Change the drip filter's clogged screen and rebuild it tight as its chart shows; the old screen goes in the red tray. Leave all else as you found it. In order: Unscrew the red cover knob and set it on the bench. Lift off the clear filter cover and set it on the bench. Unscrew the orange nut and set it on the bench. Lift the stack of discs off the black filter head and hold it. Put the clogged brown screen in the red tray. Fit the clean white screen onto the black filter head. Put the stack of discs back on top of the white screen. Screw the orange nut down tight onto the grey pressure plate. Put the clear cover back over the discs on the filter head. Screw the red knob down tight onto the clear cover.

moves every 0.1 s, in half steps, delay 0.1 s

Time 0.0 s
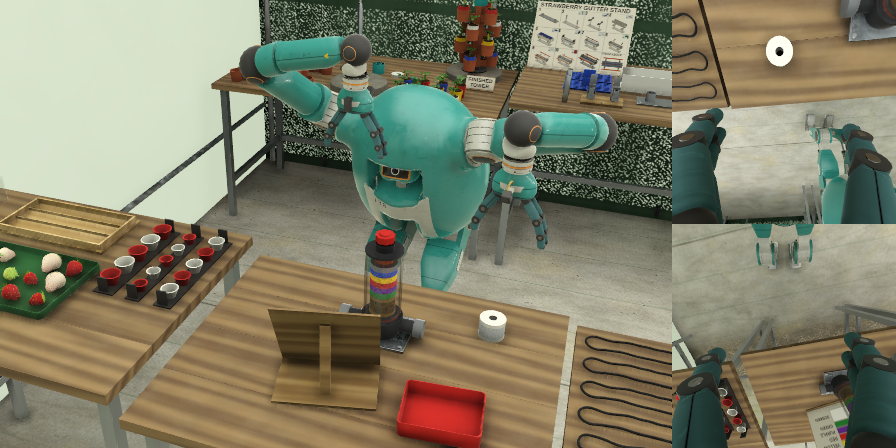C530 R511680660500600501589500454126t500425646i512574647m488574647e450641699 L592696588500600500412500547126t500575645i512426647m488426647e646659635

hold
R500496500e500504494 L500496500
R502484501e499508483 L500484500e501498496
R502472501e500504479 L502470501e501492493
R502460501499500502500e501494480 L502460501499500502500e501480496
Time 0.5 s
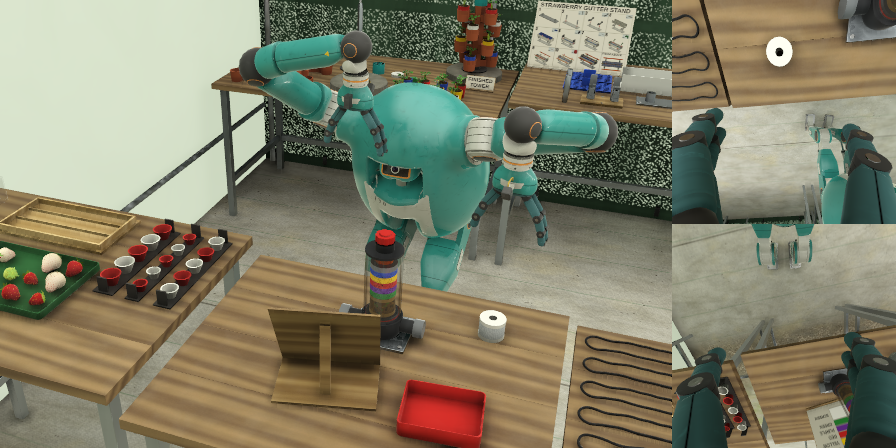C530 R511677661500600501589500454126t500425646i512574647m488574647e450642697 L592693588500600500412500547126t500575645i512426647m488426647e646659634

R499450502e506484484 L502448501e498470496
R500442503e509474489 L500440500e495464496
R502450501500500500500e507470495 L500448500498500499500e496462499
R502458501e506468500 L500456500e499460502
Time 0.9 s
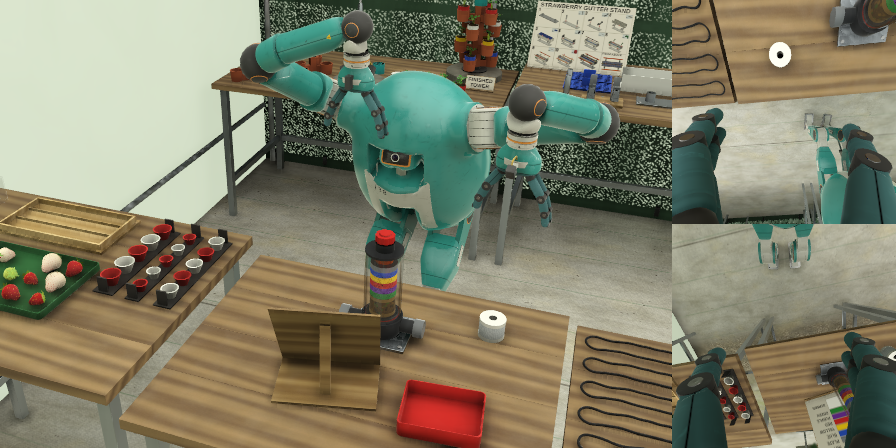C530 R511665661500600500589500454126t500425646i512574647m488574647e452638694 L592681588499600499412500547126t500575645i512426647m488426647e646653633

R500456500e507466501 L502454501e499460502
R502452501499500502500e507464504 L500452503e499458504
R502456501e508464507 L500456503499500502500e500458506
R502460501e506466508 L500458500e500460506
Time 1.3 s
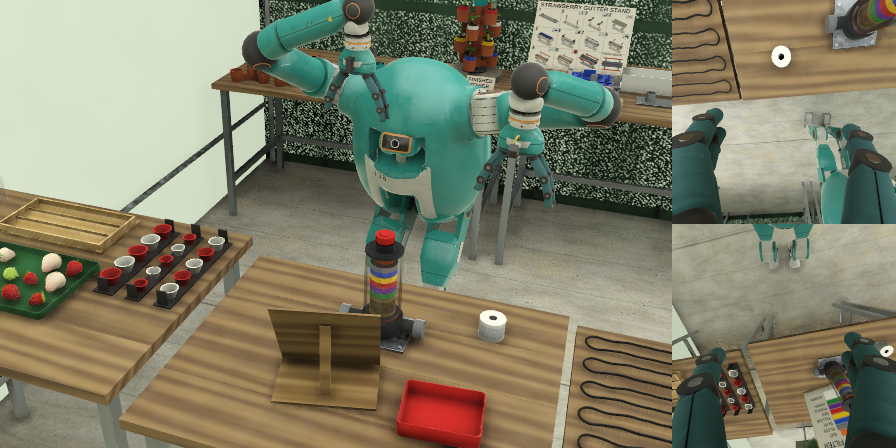C530 R512655661499600499589501454126t500425646i512574647m488574647e453630694 L592671589500600498412500547126t500575645i512426647m488426647e645644634

R499458502e508464509 L501458498e498456506
R500458500e509462513 L500458500e496454507
R500458500e512464513 L500458500e493456508
R498466499e511474512 L500468500e492466506
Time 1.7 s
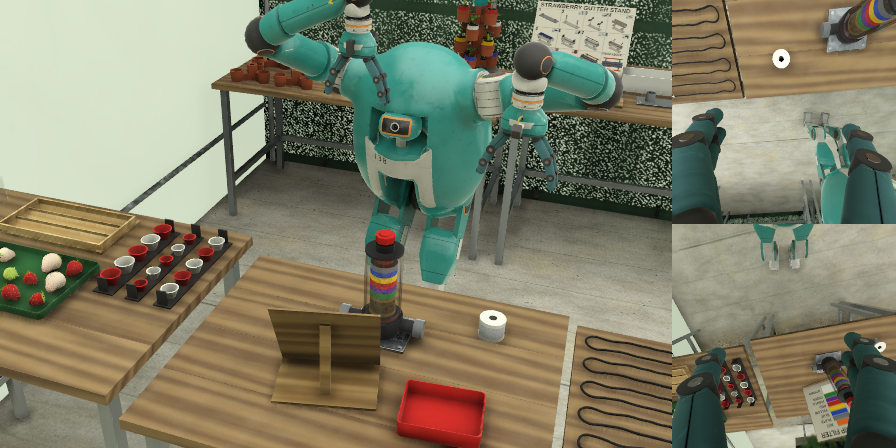C530 R512646662499600499589501454126t500425646i512574647m488574647e455622696 L592661589499600498412500547126t500575645i512426647m488426647e645634635

R498480496501500498500e511484512 L500482497501500498500e490478502
R498490493501500498500e510482519 L498492496501500498500e489482504
R497500495503500500500 L497504495503500500500e490494499
R495510496 L497512497
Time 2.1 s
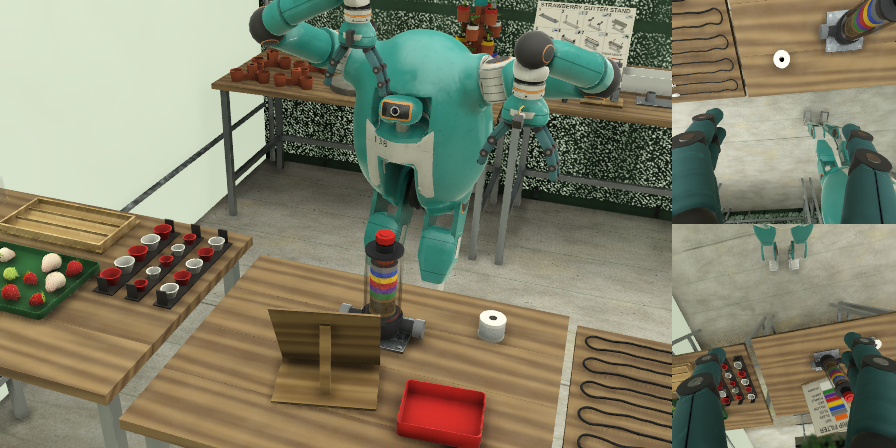C530 R511641661499600500589500454126t500425646i512574647m488574647e458617700 L592657588499600499412500547126t500575645i512426647m488426647e643628636

R498508496501500498500 L500510497501500498500
hold
R502492504
hold
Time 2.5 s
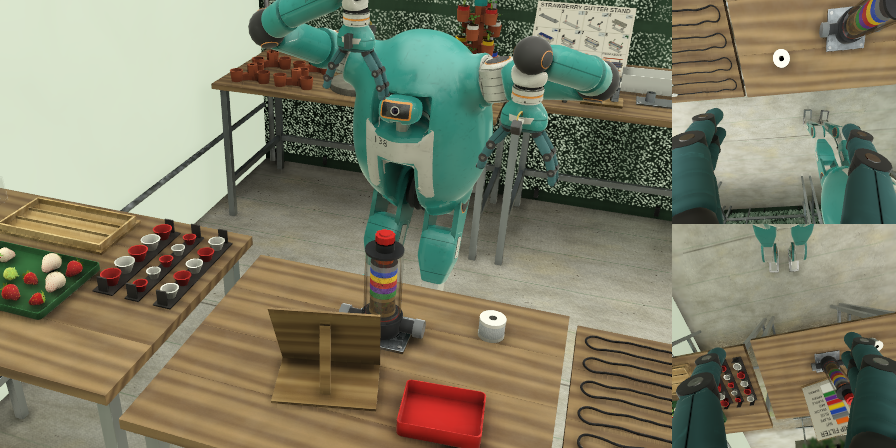C530 R511643660500600501589500454126t500425646i512574647m488574647e458618699 L591659587500600500412500547126t500575645i512426647m488426647e642629636

hold
L500498500
hold
hold
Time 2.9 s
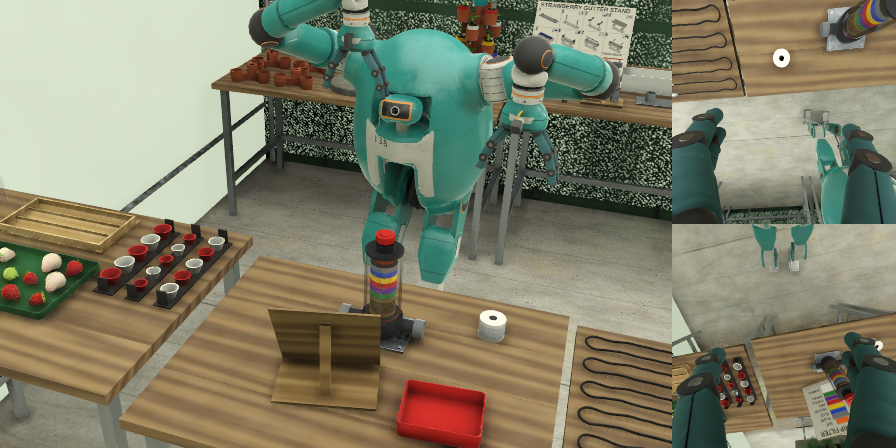C530 R511643660500600501589500454126t500425646i512574647m488574647e457618700 L592659588500600500412500547126t500575645i512426647m488426647e642629636

hold
hold
B501503499
B502508497
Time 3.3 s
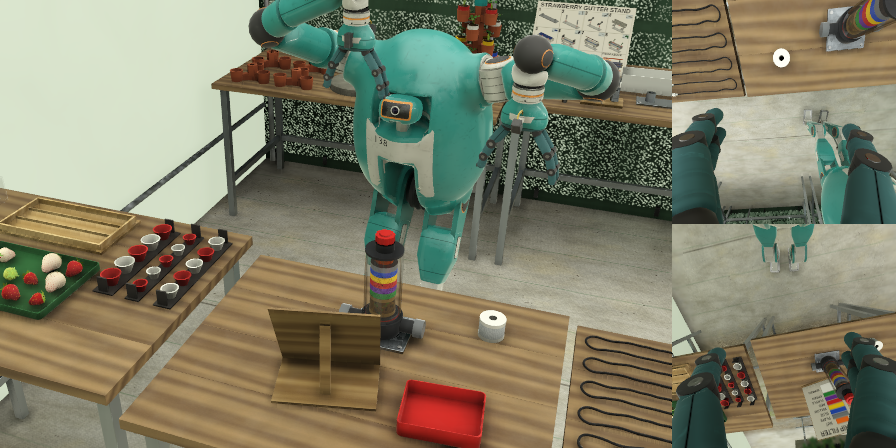C530 R511642660500600501589500454126t500425646i512574647m488574647e457618700 L592659588500600500412500547126t500575645i512426647m488426647e642629636

B504513494
B505518492
B506522491
B507526489
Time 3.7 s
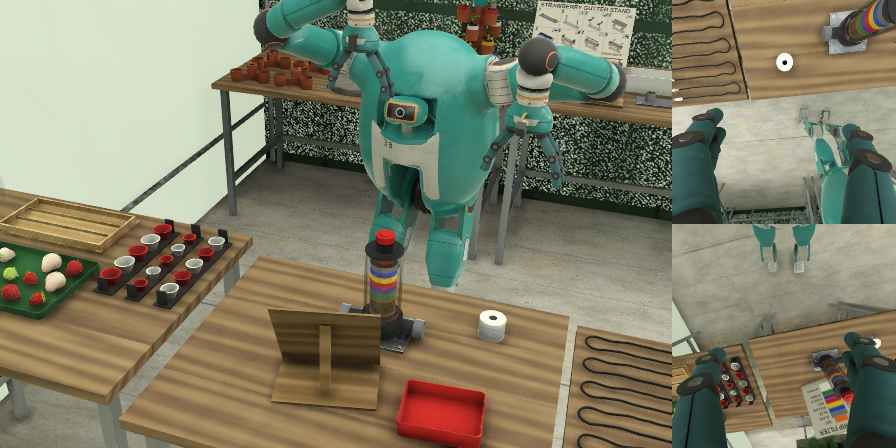C530 R514642657500600501588500452126t500425646i512574647m488574647e461618698 L593659583500600500413500549126t500575645i512426647m488426647e644629631

B508529487
B509532486
B510534485
B511536485
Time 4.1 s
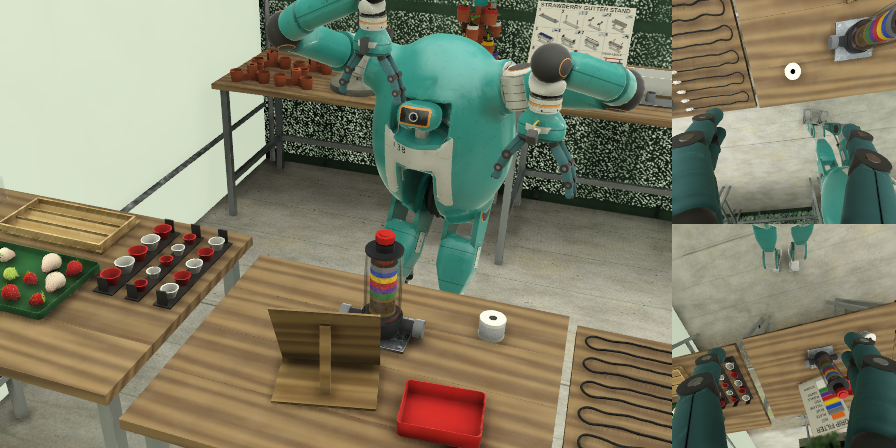C530 R521642649500600500586500449126t500425646i512574647m488574647e469618692 L597659572500600500415500552126t500575645i512426647m488426647e649629619

B511537485
B510536484
B510535484
B510534485
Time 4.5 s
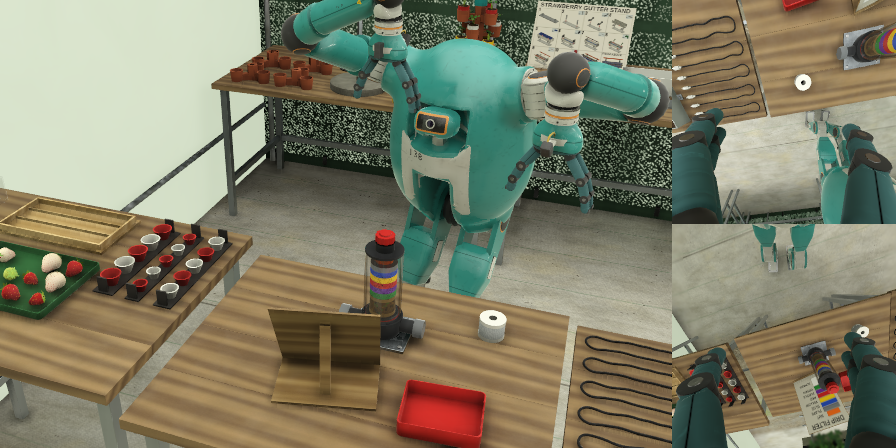C530 R528642639500600501583500445126t500425646i512574647m488574647e478618685 L601659558500600500417500556126t500575645i512426647m488426647e655629603

B509532487
B508529488
B507526489
B506522490
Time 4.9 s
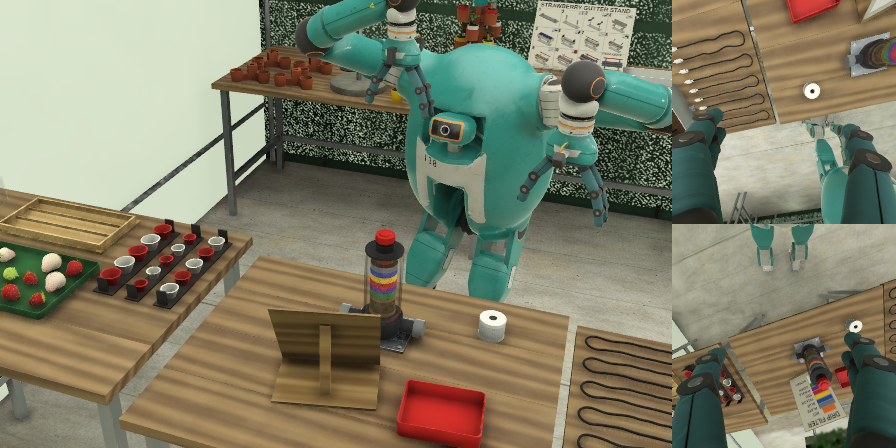C530 R535642630500600501581500441126t500425646i512574647m488574647e486618678 L604659547500600500420500560126t500575645i512426647m488426647e660629589

B505517492
B504512495
B502507497
hold
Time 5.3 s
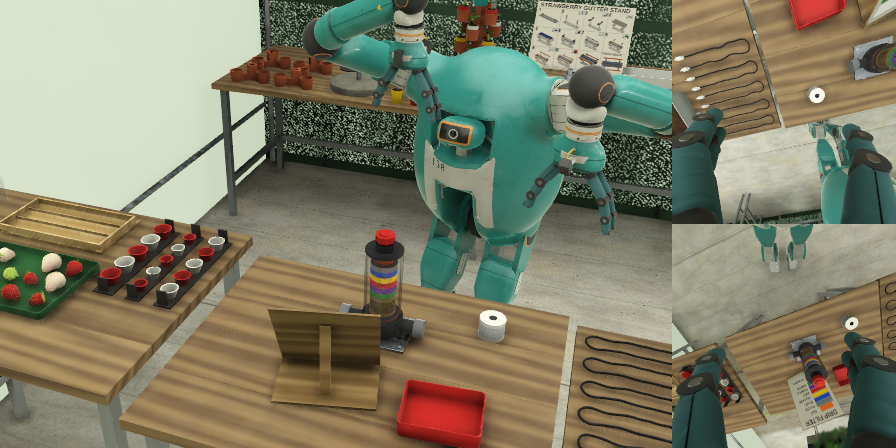C530 R537642626500600501580500440126t500425646i512574647m488574647e491617674 L605659541500600500421500561126t500575645i512426647m488426647e662629581

hold
hold
hold
hold
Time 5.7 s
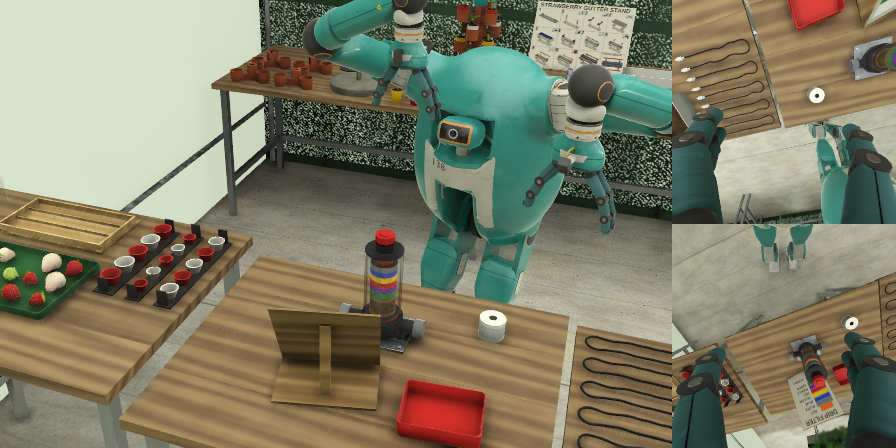C530 R537642627500600500580500439126t500425646i512574647m488574647e491617674 L605658541500600500421500561126t500575645i512426647m488426647e662629580

R494514489494492498500t500505500i500495500m500495500e489502509 L482504506500510500500t500495500i500505500m500505500
R486530477490484494500t500510500i500491500m500491500e477506520 L458508514500520500500t500488500i500512500m500512500e477490496
R477544469482478490500t500506502i500495501m500495501e467514529 L436512522500532500500t500488500i500512500m500512500e464490493
R473552464476470488500t500500499i500499499m500499499e459528536 L425512525500542500500t500490500i500511500m500511500
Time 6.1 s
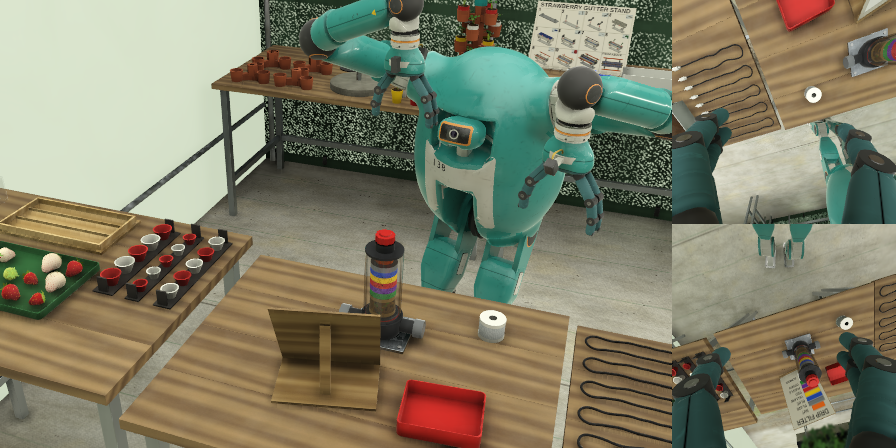C530 R536647623504600495584494446118t500432646i512567647m488567647e489618676 L599660543500600500428500569115t500567646i512435647m488435647e660628580

R473556461471464488500t500501499i500497499m500497499 L415516527500556500500t500493500i500511500m500511500
R472558460468460488500 L407520531500566500500t500495500i500511500m500511500e435502489
R472558460464460490500t500504500i500497500m500497500 L402522531500574500500t500495500i500511500m500511500e431498494
R473554464463460491500t500507501i500494501m500494501e461584530 L402518531500578500500t500494500i500511500m500511500e425500496
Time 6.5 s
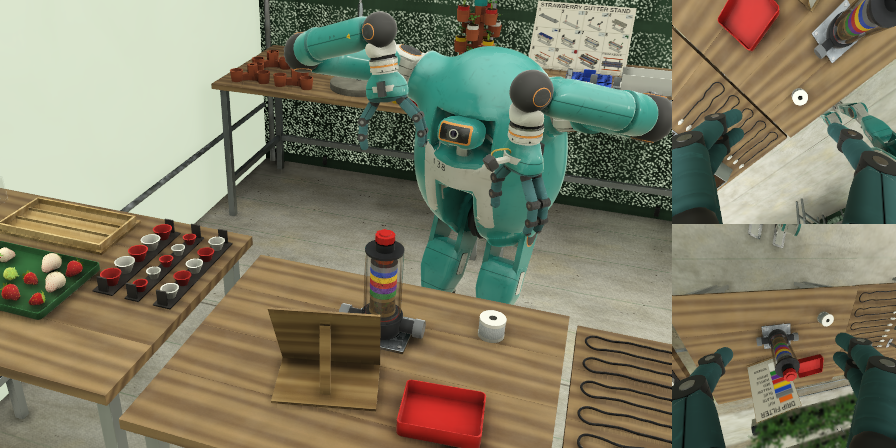C530 R530659614517596476594477474113t500434645i512564646m488564646e480628683 L580664549500600500465500594092t500558646i512448647m488448647e648628577

R475552465461462496500t500515502i500488502m500488502 L403518532502580501500t500492500i500504500m500504500e422506499
R475554465460462497500t500500501i500499500m500499500 L404520531502580501500t500492500i500504500m500504500
R475552465459464499500t500495499i500504499m500504499 L403520530499580502500t500491500
R475554462457466500500 L402518531499578502500t500498500i500506500m500506500
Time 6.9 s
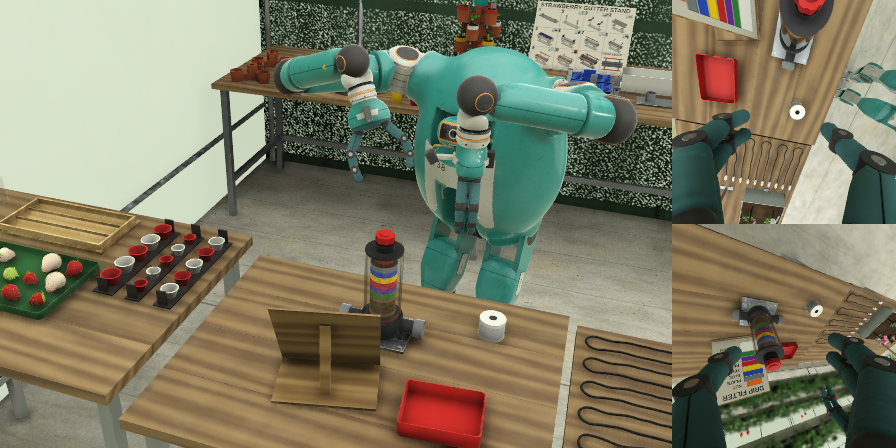C530 R525670605531585456595471510100t500441647i512558648m488558648e472646690 L559668556500600500524499597076t500549646i512455647m488455647e630629576

R475556462455466503500 L403520532500574500500i500501500m500501500
R475558462454468505500i500502500m500502500 L407520531499570502500t500498500
R473560458454470505500 L415518527499558502500t500494499i500504499m500504499
R473564455455474506500 L427514524500546500500t500486499i500510499m500510499
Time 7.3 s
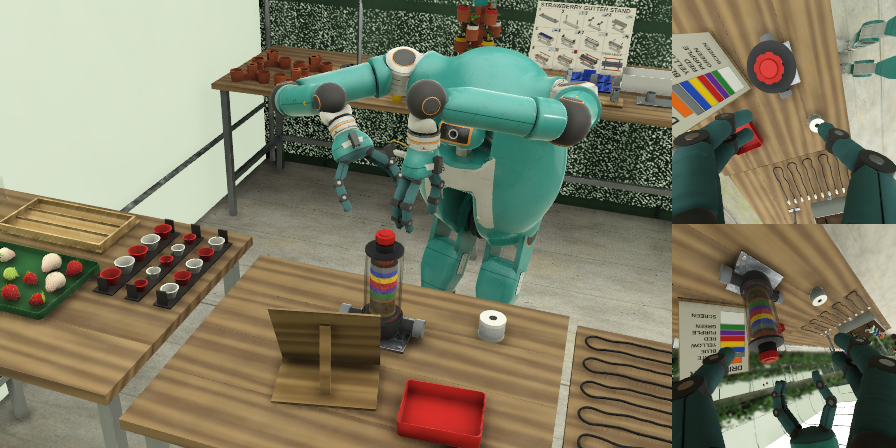C530 R520682597542568440589481542110t500436646i512563647m488563647e469663697 L538672563500600500571500570071t500546646i512458647m488458647e610632580

R471564457459480507500 L440512520500534500500t500499500i500501500m500501500
R474560459468484507500 L456510515499524502500i500495500m500495500
R479548466480490504500 L476506506499512502500t500506500
R485536474490496502500 Li500496500m500496500
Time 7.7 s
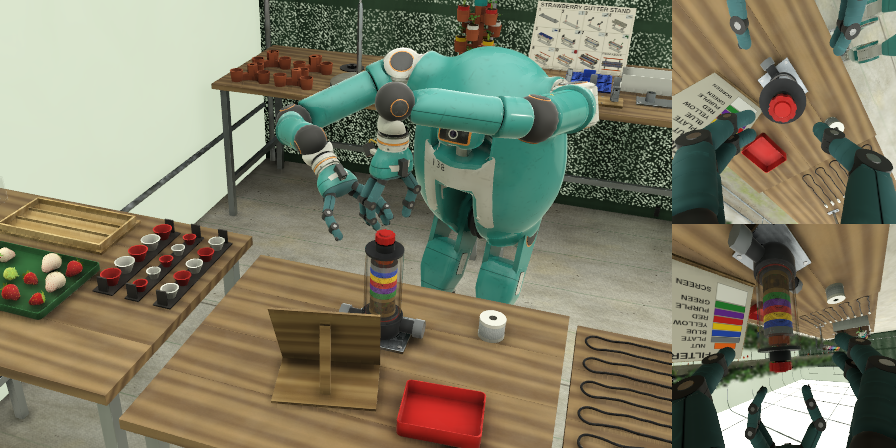C530 R514695587550552430582498557110t500436646i512563647m488563647e472679700 L526675567500600500585500552066t500542646i512459646m488459646e597633587

R493520486
hold
R500500500
hold
L500502500t500496500i500504500m500504500
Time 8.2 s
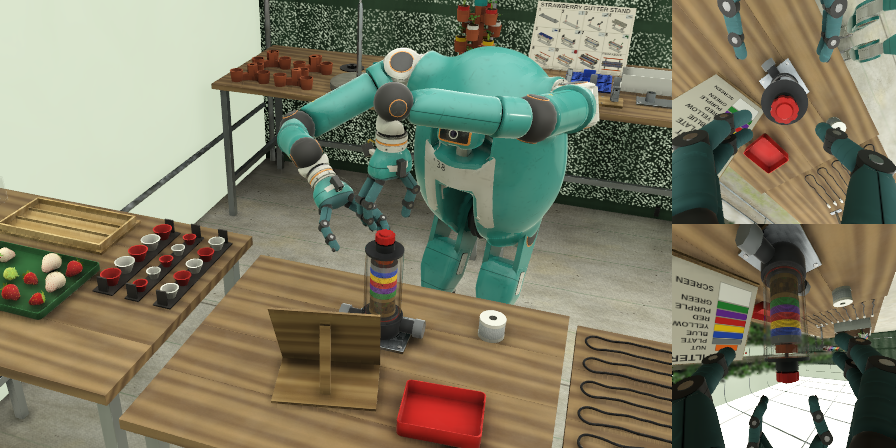C530 R513699585550550429582500558110t500436646i512563647m488563647e474683698 L526675567500600500585500552070t500544646i512457646m488457646e596633587

L499510504t500495500i500505500m500505500
L498522506t500495500i500505500m500505500
L498534506t500495500i500505500m500505500
L499540504t500495500i500505500m500505500
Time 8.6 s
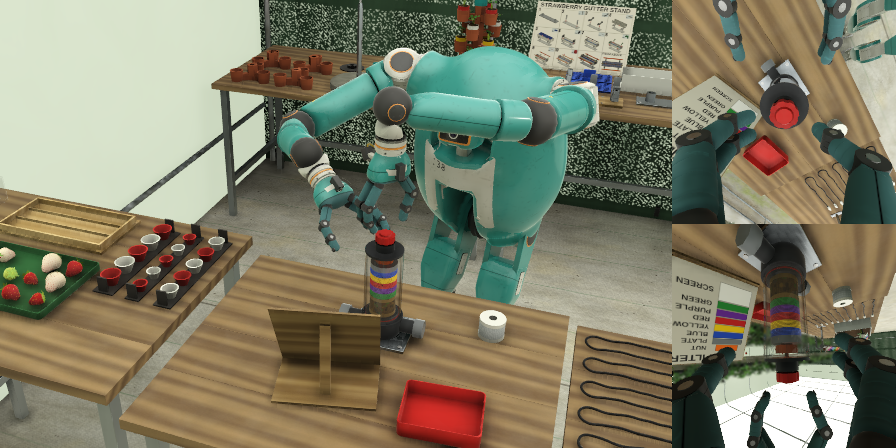C530 R513699585550550429582500558110t500436646i512563647m488563647e474683698 L525678568500600500585500552061t500539646i512462647m488462647e596634587

L499536504t500495500i500505500m500505500
L500526503t500495500i500505500m500505500
L500512500500498500500t500495500i500505500m500505500
L500504500500496500500t500495500i500505500m500505500
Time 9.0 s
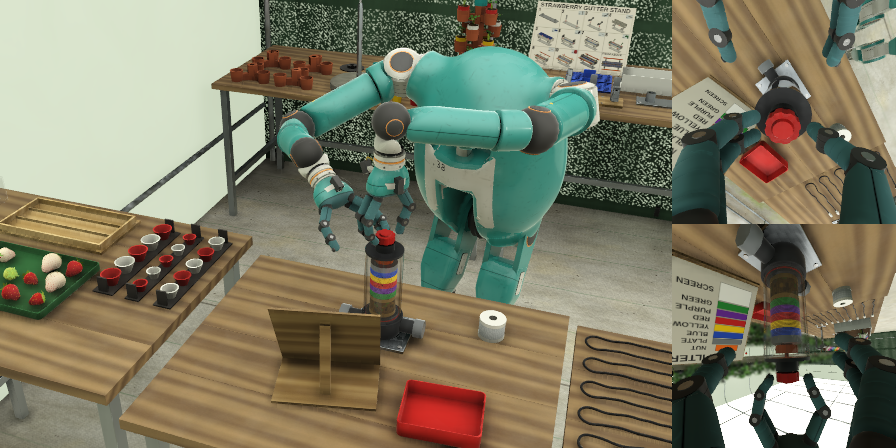C530 R513699585550550429582500558110t500436646i512563647m488563647e474683698 L525685568500600500585500552049t500533646i512467647m488467647e597638585

L500500500500496500500t500495500i500505500m500505500
L500500500500496500500t500495500i500505500m500505500
L500500500500496500500t500495500i500505500m500505500
L500500500500496500500t500495500i500505500m500505500
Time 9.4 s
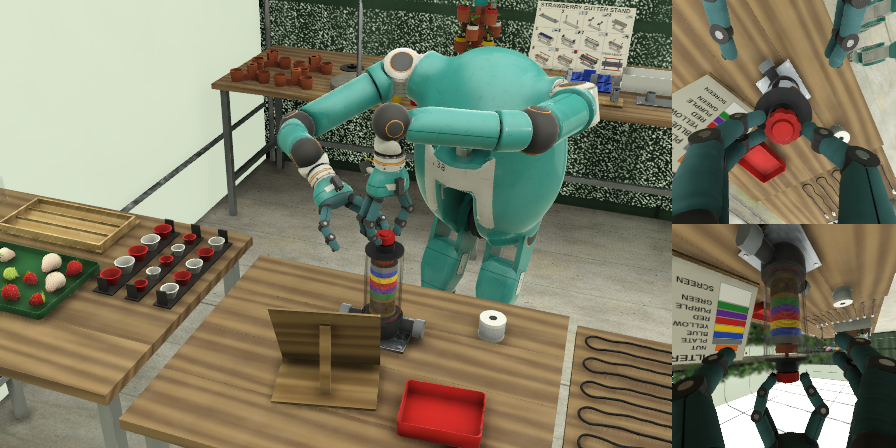C530 R513699585550550429582500558110t500436646i512563647m488563647e474683698 L525685568500600500584500555037t500527646i512473647m488473647e597638585

L500500500500496500500t500495500i500505500m500505500
L500500500500494500500t500500499i500505500m500501500
Lt500495498i500503499m500504499
L500500500500496500500t500485495i500509497m500511497
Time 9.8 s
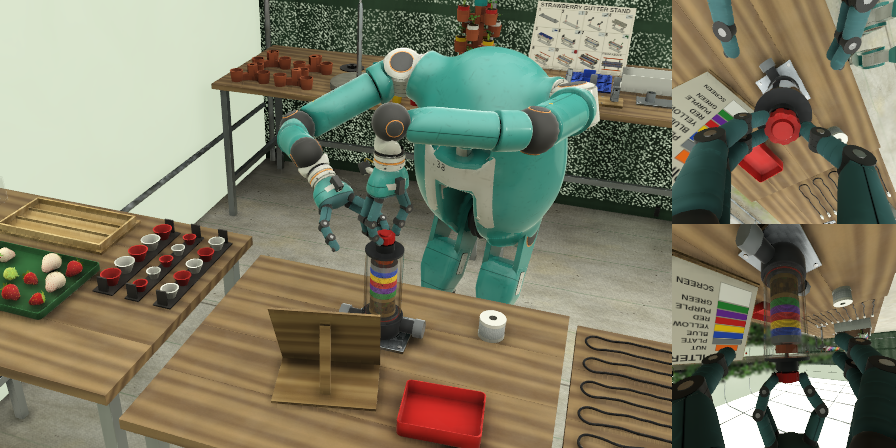C530 R513699585550550429582500558110t500436646i512563647m488563647e474683698 L525685568500600500581500558033t500526646i512477647m488475647e597638585

L500500500500494500500t500477491i500515494m500517494
L500500500500488500500t500476490i500517494m500519493
L500498500500450500500
L500498500500408500500t500477491
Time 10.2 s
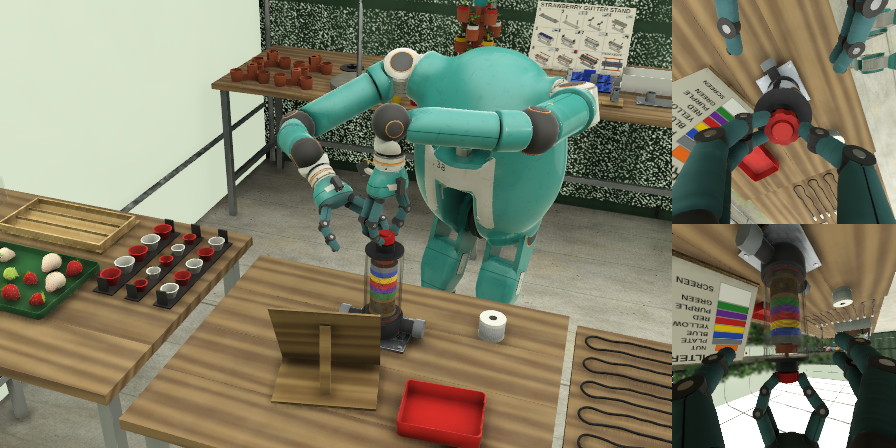C530 R513699585550550429582500558110t500436646i512563647m488563647e474683698 L525685568500600500576500566029t500523645i512478646m488476646e597638585

L501498498500390500500
L501498498500386500500
L501498498500386500500
L503498500502386501500
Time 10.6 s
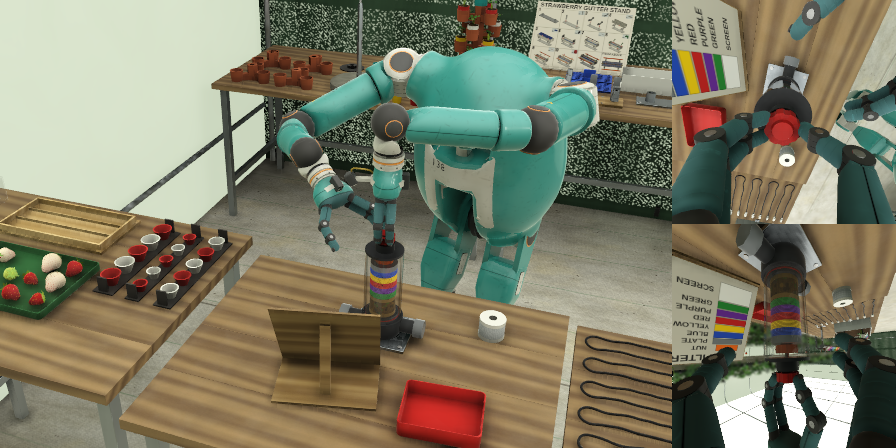C530 R513699585550550429582500558110t500436646i512563647m488563647e474683698 L525685568500600500504500600029t500523645i512478646m488476646e597638585

L503498500503384500500
L503498500501384498500
L504498501501386498500
L504498501500386500500
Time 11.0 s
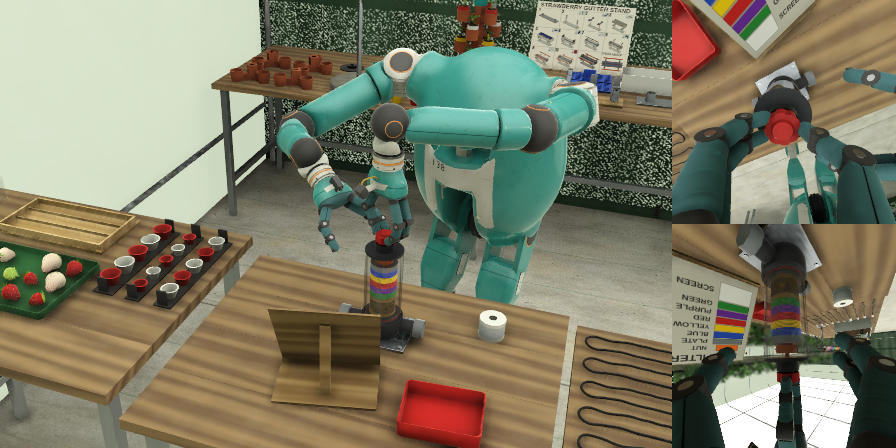C530 R513699584550550429582500558110t500436646i512563647m488563647e474683698 L524685568500600500427500568029t500523645i512478646m488477646e597637586

L504498501501386498500
L503498503501386498500
L503498503501386498500
L505498504500386500500
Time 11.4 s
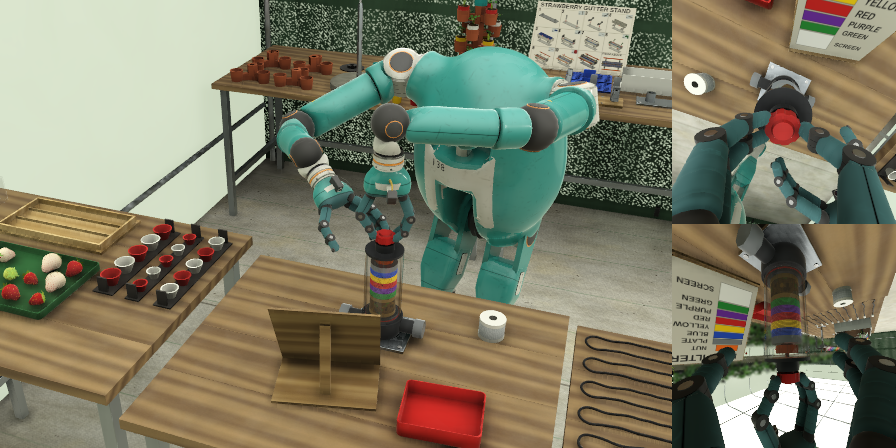C530 R513699584550550429582500558110t500436646i512563647m488563647e474683698 L525685568500600500401500490029t500524645i512478646m488477646e597637586

L505498504500384500500
L502498504501386498500
L502498504503386500500
L502498504502386501500e502488501
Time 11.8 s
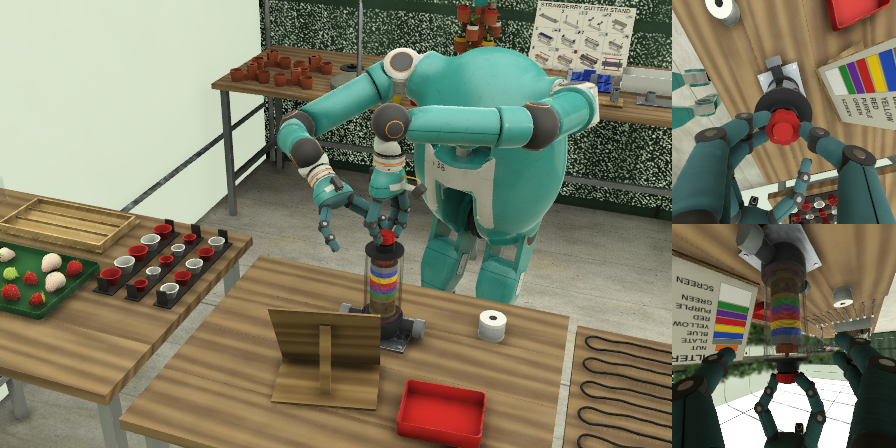C530 R513699584550550429582500558110t500436646i512563647m488563647e474683698 L525685568500600500443500418029t500524645i512479646m488477646e597636586

L502498504501386498500
L500498506501386498500
L499498504500386500500
L499498504502386501500
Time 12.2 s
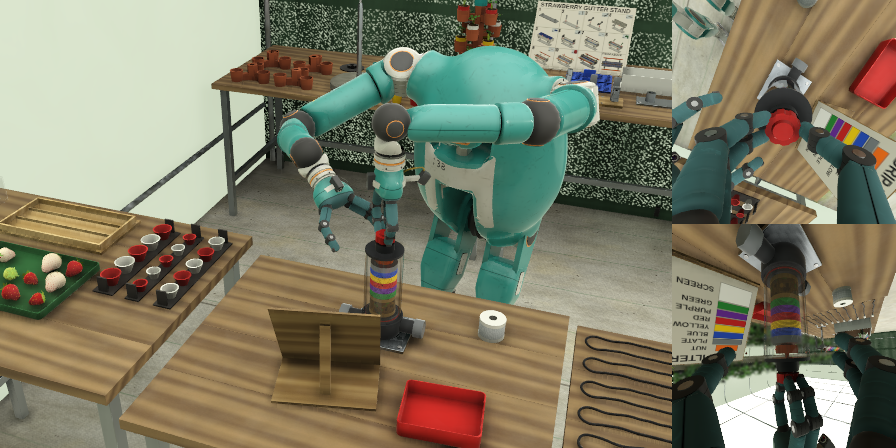C530 R513699584550550429582500558110t500436646i512563647m488563647e475683699 L525685568500600500525500403029t500524645i512479646m488477646e597634586

L500498503502386501500
L500498503501386498500
L499498502501386498500
L499498502500392500500
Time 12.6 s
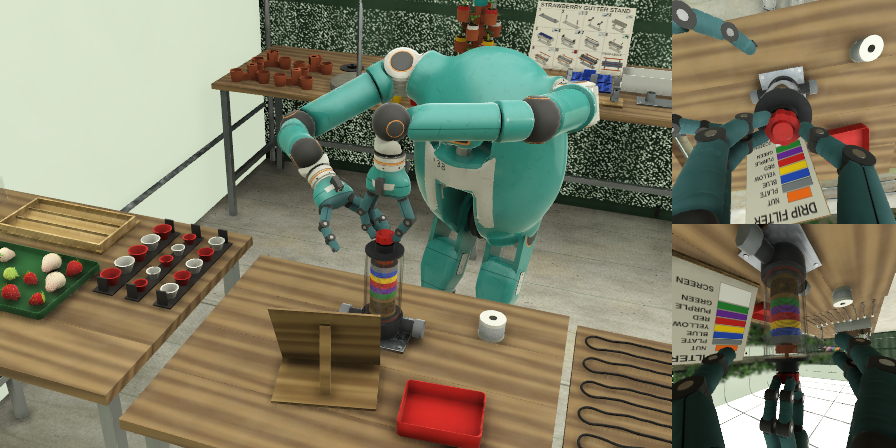C530 R513699584550550429582500558110t500436646i512563647m488563647e475683699 L525685568500600500589500455029t500524645i512479646m488477646e598633587

L499498502499432502500
L500498500502476501500
hold
L500498500500500500500
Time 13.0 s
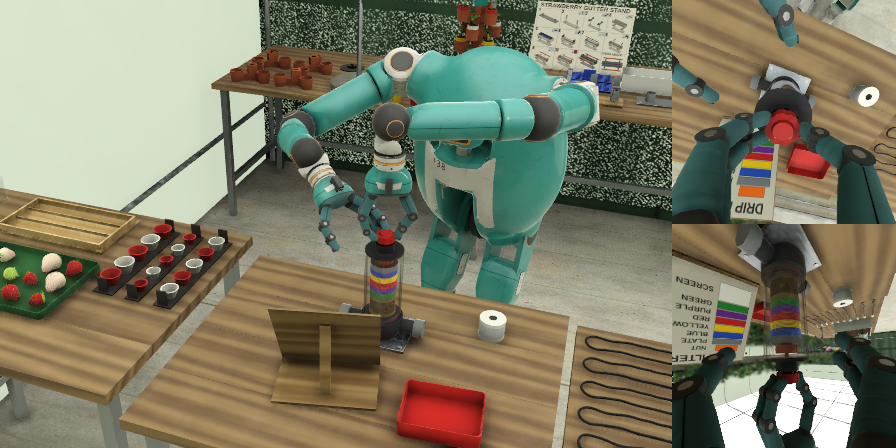C530 R513699584550550429582500558110t500436646i512563647m488563647e475683699 L525685568500600500600500495029t500524645i512479646m488477646e598632587

hold
Lt500482493i500512496m500514496
L500498500500502500500t500494498i500504499m500505499
L500498500500504500500t500501500i500499500m500499500
L499500502500504500500t500502500i500498500m500498500
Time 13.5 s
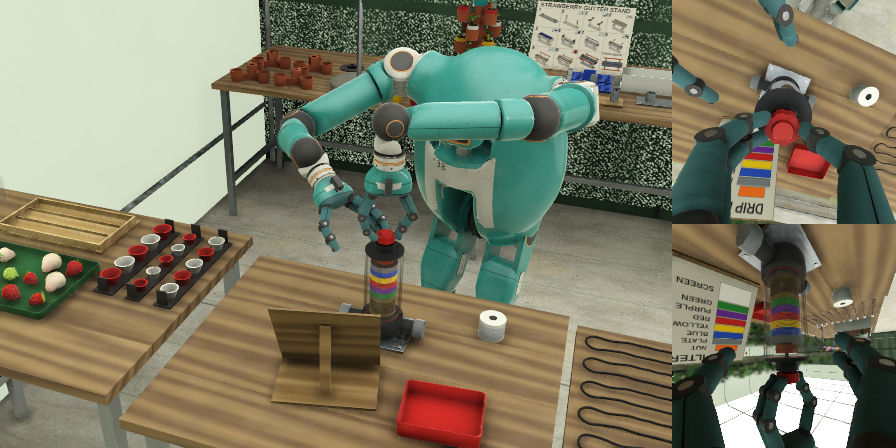C530 R513699585550550429582500558110t500436646i512563647m488563647e475683699 L525685568500600500600500494030t500524645i512478646m488476646e597632587

L500500500500512500500t500503500i500497500m500497500
L500500500500552500500t500503500i500496500m500496500
L500500500499594502500t500506500i500494500m500495500
L500500500499614502500t500504500i500495500
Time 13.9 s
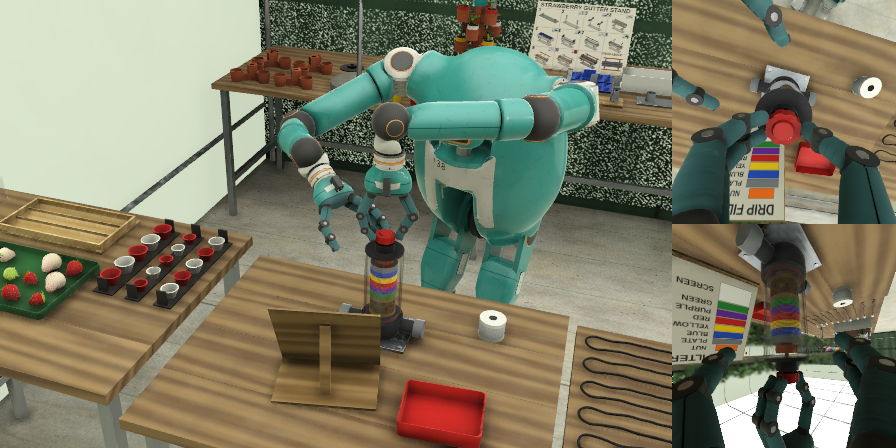C530 R513699585550550429582500558110t500436646i512563647m488563647e475683699 L525685568500600500597500476037t500528645i512475646m488473647e597632587

L501500498500618500500i500496500
L500500500500620500500
L500500500500620500500m500499500
L500500500500618500500
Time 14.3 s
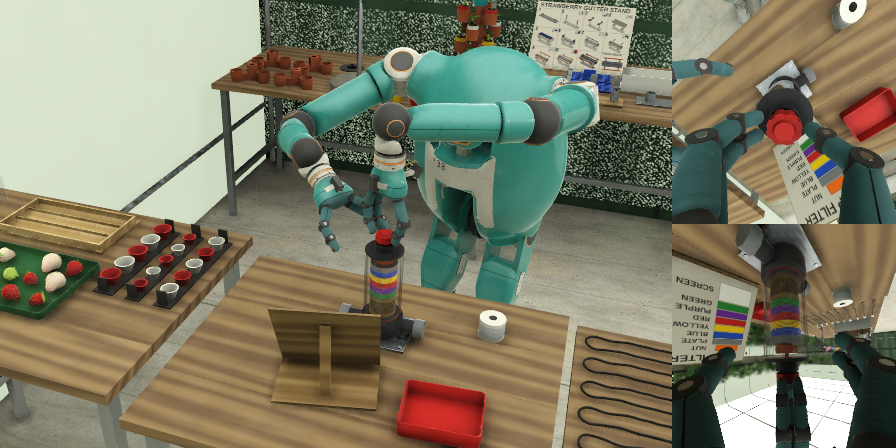C530 R513699585550550429582500558110t500436646i512563647m488563647e475683699 L525685568499600500544501410045t500532645i512470646m488470647e598634586

L500500500500618500500
L500500500499618502500
L500500500499618502500
L500500500499618502500
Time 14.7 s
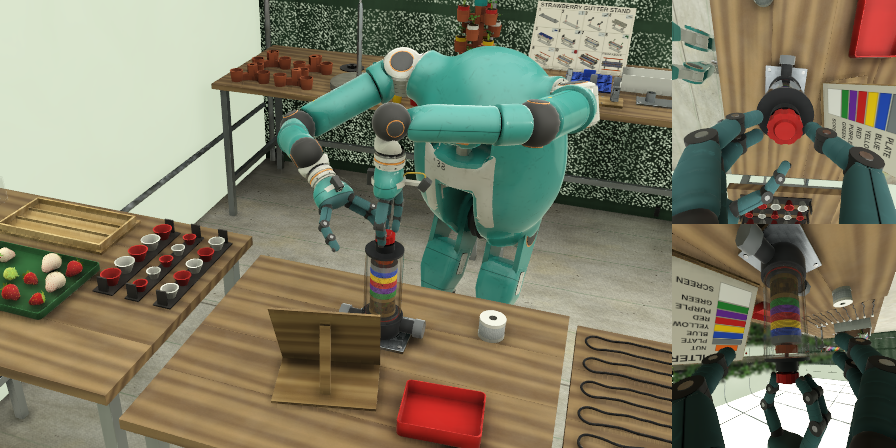C530 R513699585550550429582500558110t500436646i512563647m488563647e475683699 L525685568500600501458500409045t500532645i512469646m488469647e598635586

L500500500500618500500
L500500500498618499500
L500500500500620500500
L500500500500620500500
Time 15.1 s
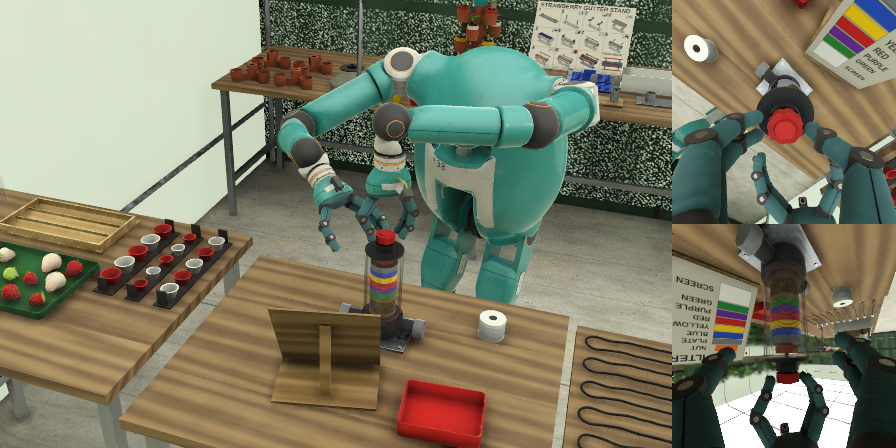C530 R513699585550550429582500558110t500436646i512563647m488563647e475683699 L525685568500600500403500475045t500532645i512469646m488469647e597636586

L500500500499618502500
L500500500499618502500
L501500498500618500500
L500500500500618500500
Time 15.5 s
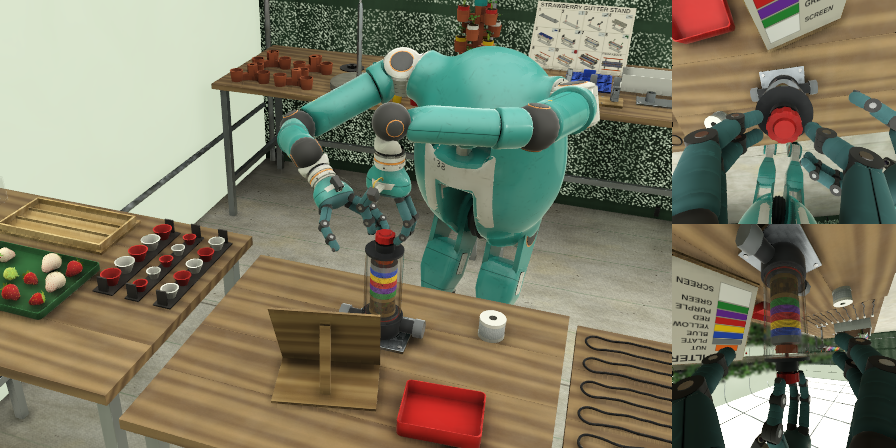C530 R513699585550550429582500558110t500436646i512563647m488563647e475683699 L525685568500600500420500560045t500532645i512469646m488469647e597637586

L500500500500620500500
L500500500500620500500
L500500500500618500500
L500500500499618502500
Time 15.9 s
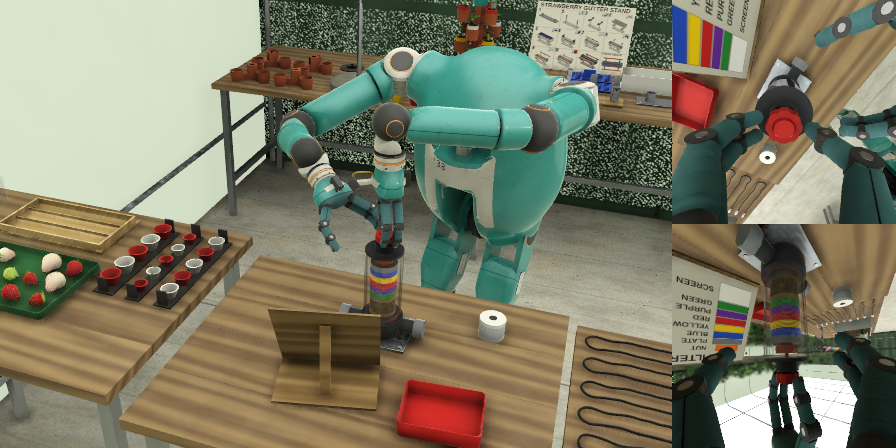C530 R513699585550550429582500558110t500436646i512563647m488563647e475683699 L525685568500600500497500600045t500532645i512469646m488469647e597638586

L500500500499618502500
L500500500500618500500
L500500500500610500500
L500500500500570500500
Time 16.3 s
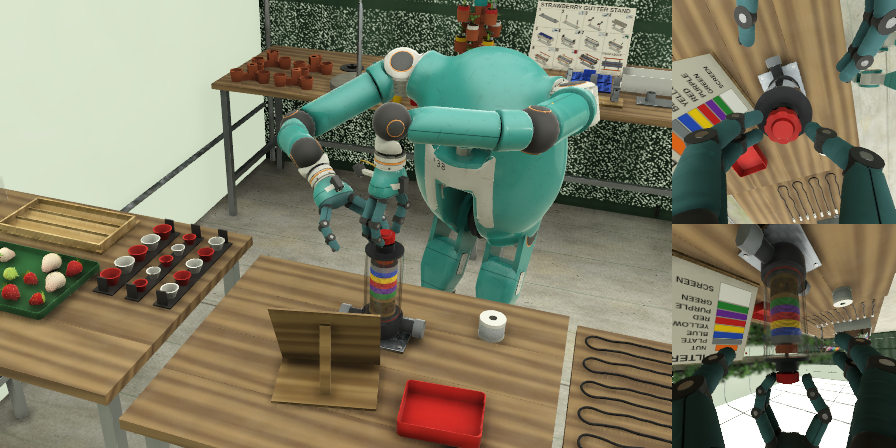C530 R513699585550550429582500558110t500436646i512563647m488563647e475683699 L525685568500600500575500566045t500532645i512469646m488469647e597638586

hold
L500500500500504500500
hold
Lt500496500i500504500m500504500
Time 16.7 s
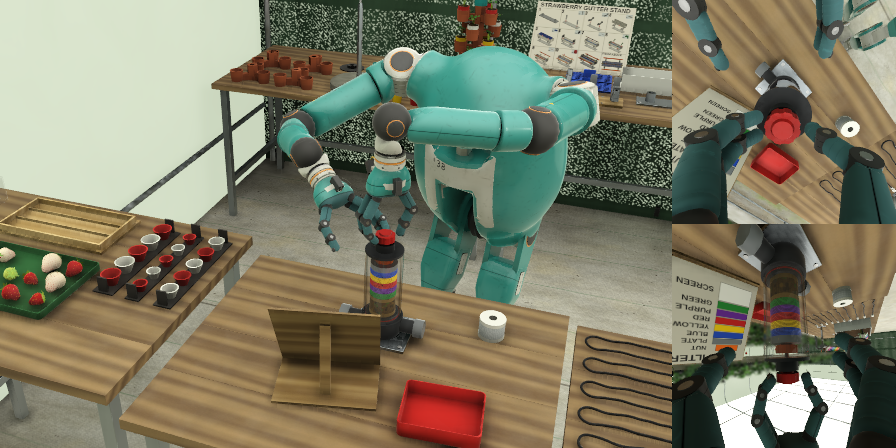C530 R513699585550550429582500558110t500436646i512563647m488563647e475683699 L525685568500600500592500539045t500532645i512469646m488469647e597638585

L500500500500498500500t500495500m500505500
L500500500500496500500t500495500i500505500m500505500
L500500500500494500500t500495500i500504500m500505500
L500500500500494500500t500495500i500504500m500505500
L500500500500496500500t500501500i500504500m500505500
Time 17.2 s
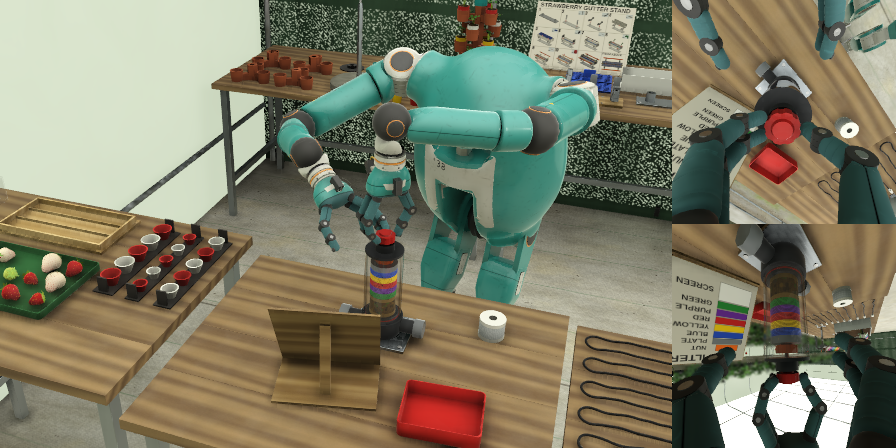C530 R513699585550550429582500558110t500436646i512563647m488563647e475683699 L525685568500600500591500542035t500526645i512474646m488474647e597638585

L498500499500496500500t500499500i500500501m500501500
L500500500500494500500t500490497i500506498m500506498
L500500500500488500500t500480493i500512496m500512496
L500500500500450500500t500475490i500518494m500517494
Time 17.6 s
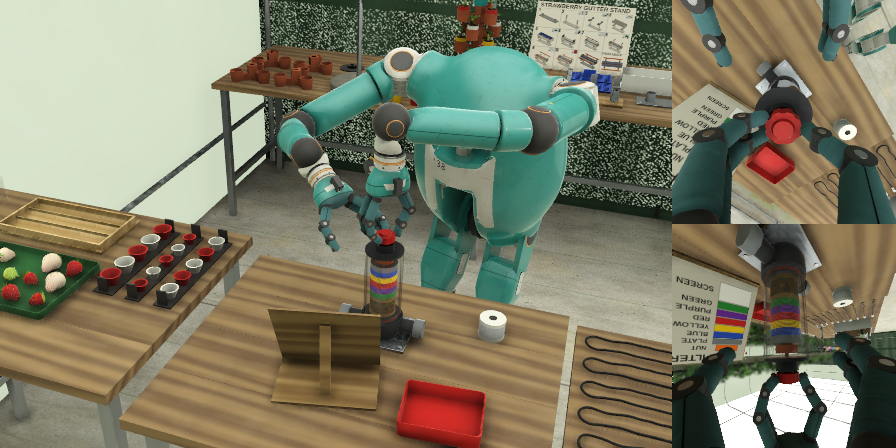C530 R513699585550550429582500558110t500436646i512563647m488563647e475683699 L525685568500600500589500545032t500526646i512476647m488477647e597638586

L500500500500406500500m500517494
L498500499500386500500i500518494m500517494
L498500499500384500500
L498500499500384500500
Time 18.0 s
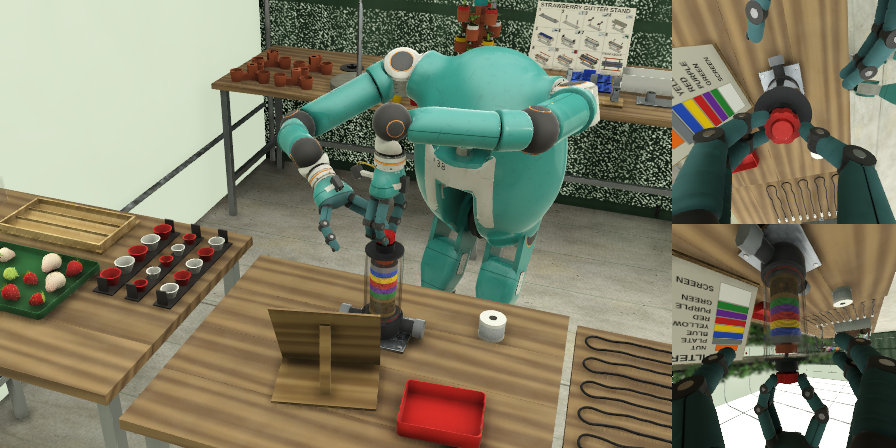C530 R513699585550550429582500558110t500436646i512563647m488563647e475683699 L525685568500600500550500587029t500524645i512477646m488478646e597638586

L500500497500382500500
L500500497500382500500
L501500498500382500500
L503500497501382498500
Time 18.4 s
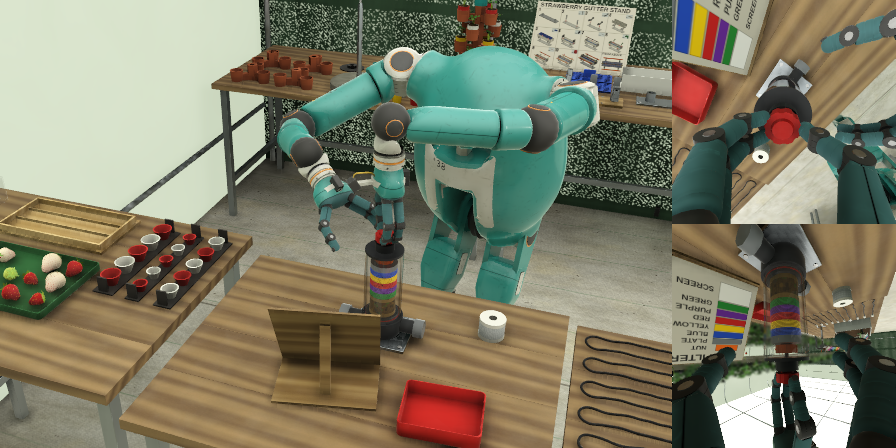C530 R513699585550550429582500558110t500436646i512563647m488563647e475683699 L525685568500600500465500594029t500524645i512477646m488478646e597638586

L503500497501382498500
L503500497500382500500
L504500498500384500500
L504500498500384500500
